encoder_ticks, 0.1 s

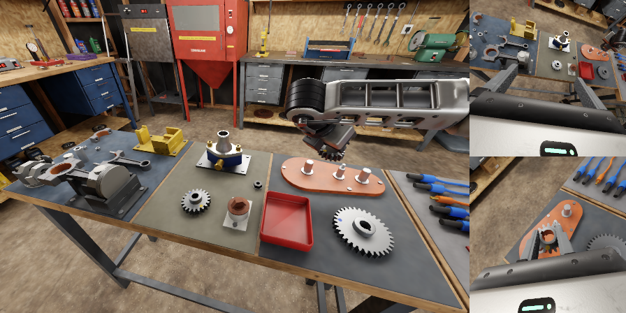R joints 102 47 -101 112 -121 115 123, 468 -320 141, 29 -68 -67, -92 -40 1, 31. L joints 26 81 38 136 -66 90 31, 300 259 327, 67 -43 -61, -47 -88 10, 110. Torso joints 350. Base. Head -9 37. Camera 126 -13 394, 79 -12 -60, -15 -99 0
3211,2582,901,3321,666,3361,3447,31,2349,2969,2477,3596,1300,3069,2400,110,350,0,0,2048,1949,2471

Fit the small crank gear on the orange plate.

3274,2589,802,3256,745,3360,3539,22,2349,2967,2477,3597,1299,3070,2401,110,350,0,0,2048,1951,2471
